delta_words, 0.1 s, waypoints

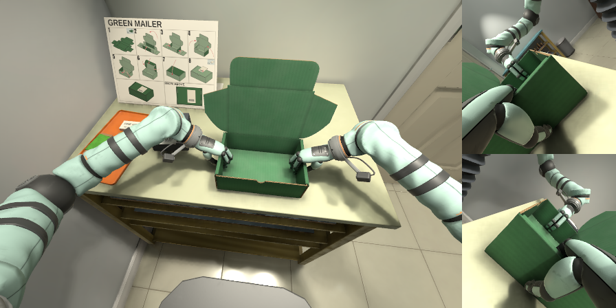R 191 484 305, -17 98 3, -97 -17 18, 4, tips 12 28 104, 17 45 105, 3 46 106. L -37 487 332, 21 98 -2, -97 21 12, 5, tips 13 -31 103, 18 -49 105, 4 -49 105. Base. Head 7 43. Camera 1327, -1 79 61, 100 1 0

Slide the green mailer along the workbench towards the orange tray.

R right 3 near 1 tipaway 0 close 4t502515494i500491497m501490495 L right 2 up 1 near 1 tipaway 0 close 5t502489496i500507498m500504498 B500500500
